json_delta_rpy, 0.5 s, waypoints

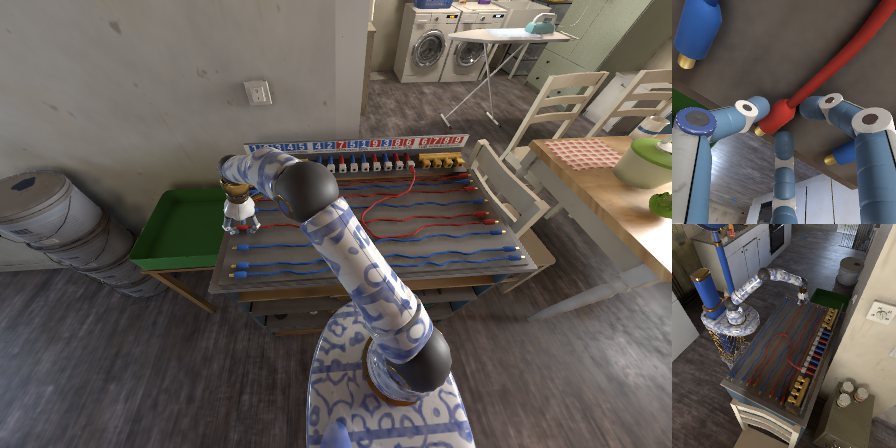R 486 432 33, 0 23 -97, -99 -16 -3, 30, tips 0 -22 147, 20 12 145, -20 12 146. Base. Head -4 53. Camera 13 145 651, 60 -4 -80, -7 -100 0

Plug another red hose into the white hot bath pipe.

{"arm": {"position": {"x": 0.7, "y": 1.3, "z": -6.5}, "rotation": {"roll": 0.2, "pitch": 0.0, "yaw": 0.0}, "grip": 0.17, "thumb": {"thumb_x": 0.0, "thumb_y": 4.2, "thumb_z": 0.3}, "index": {"index_x": -0.1, "index_y": 0.2, "index_z": 0.8}, "middle": {"middle_x": 2.9, "middle_y": -1.5, "middle_z": 0.3}}, "base": {"forward": 0.1, "left": 0.1, "turn_left": 0.0}}
